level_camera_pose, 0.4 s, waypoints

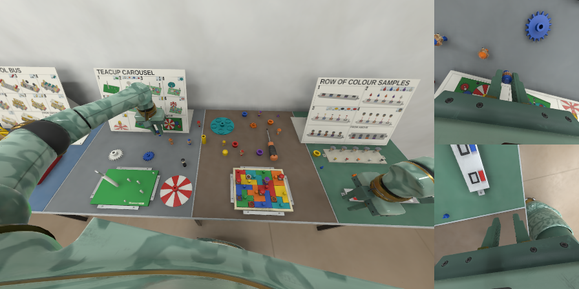R 447 506 134, 0 100 0, -2 0 -100, 26. L -283 521 464, -1 100 0, -100 -1 -4, 19. Base. Camera 585, 0 80 60, 100 0 0
R612626283500600500498500400026 L429630366499600500400499496019 B500500500

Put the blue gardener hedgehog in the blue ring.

R611626283 L446623353498600499416499555000
